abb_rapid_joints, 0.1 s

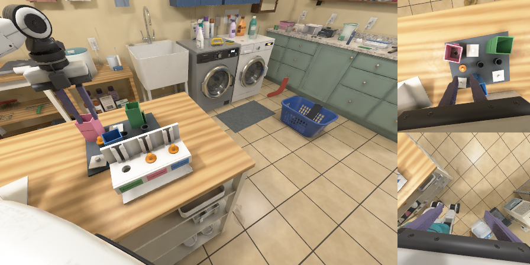R joints -15 137 43 104 -41 94 -139, 359 -256 323, 0 0 -100, 0 -100 0, 128. L joints 125 85 -110 92 94 -105 58, 379 534 156, -1 -1 -100, 79 -62 0, 33. Torso joints 374. Head 23 43. Camera 146 32 468, 67 28 -68, 39 -92 0
T_ROB_R: MoveAbsJ [-14.8,137.3,43.0,104.3,-40.9,94.3,-139.1], vmax, fine, tool0;
T_ROB_R: g_MoveTo 128.0;
T_ROB_L: MoveAbsJ [124.6,85.3,-109.8,91.7,93.9,-104.8,58.4], vmax, fine, tool0;
T_ROB_L: g_MoveTo 33.3;
Set_torso [373.9];
Set_head [22.8,43.1];

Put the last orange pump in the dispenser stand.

T_ROB_L: MoveAbsJ [122.4,86.2,-110.6,91.8,92.4,-102.0,57.4], vmax, fine, tool0;
Set_head [22.9,43.1];
